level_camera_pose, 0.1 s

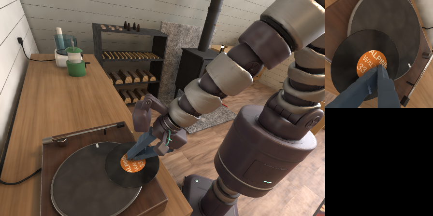R -31 419 330, -51 86 5, -86 -51 3, 0. Camera 519, 9 55 83, 99 -16 0
R492605332449586505414449503000

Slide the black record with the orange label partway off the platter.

R494605334450586506413450502000
